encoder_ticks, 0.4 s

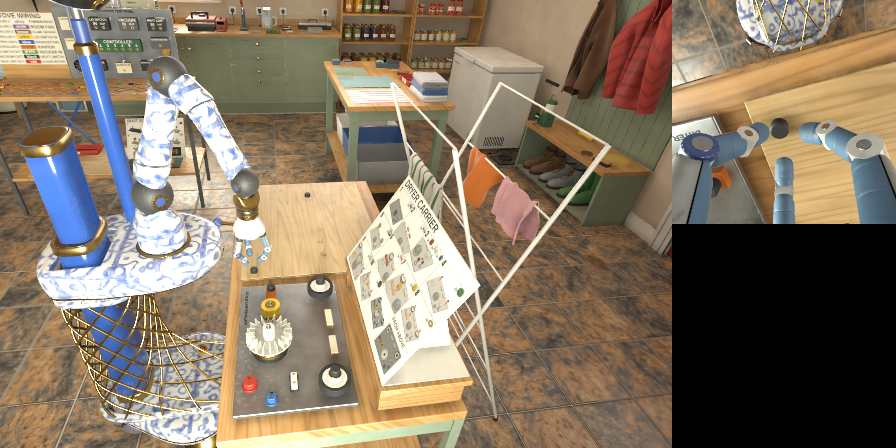R joints -34 13 -61 138 20 37 -86, 327 -107 61, -1 1 -100, 71 70 0, 32, tips 0 -24 147, 21 12 147, -20 12 147. Torso joints 528. Base. Camera 389 -1097 837, 16 82 -56, 99 -16 4
1658,2199,1359,3624,2273,2471,1069,32,0,-24,147,21,12,147,-20,12,147,528,0,0,2048

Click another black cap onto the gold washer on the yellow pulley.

1701,2226,1392,3621,2313,2461,1024,32,0,-24,147,20,12,147,-21,12,147,528,0,0,2048
